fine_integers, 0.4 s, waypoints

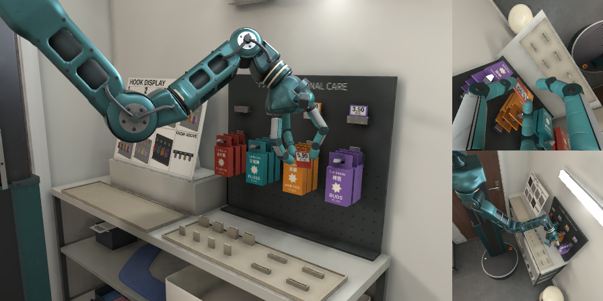R 391 440 252, 14 15 -98, -94 -29 -18, 41, tips 0 -31 153, 22 13 151, -26 15 152. Base. Camera 755 -255 427, -61 76 -21, 78 62 0
39066,44037,25197,-23677,17378,-403,4085,0,-3056,15279,2198,1269,15093,-2619,1512,15246,0,0,0

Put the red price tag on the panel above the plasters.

28714,50575,34701,-23888,16642,215,2630,0,-2708,15172,2185,1235,15083,-2172,1271,15096,-3,0,-4
